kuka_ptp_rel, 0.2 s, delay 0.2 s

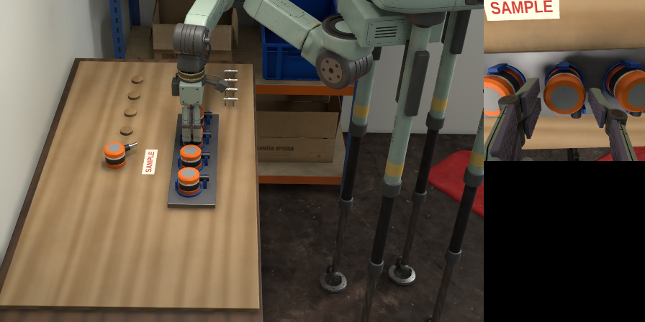R joints 54 107 -78 119 -70 92 -100, 624 63 881, -1 0 -100, -22 -98 0, 59. Torso joints 576. Base. Camera 808 1553 1932, -16 -78 -61, -98 19 2

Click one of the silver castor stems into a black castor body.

PTP_REL {A1 5.88, A2 0.73, A3 3.29, A4 2.54, A5 2.43, A6 1.22, A7 -2.41}
GRIP(22.8)
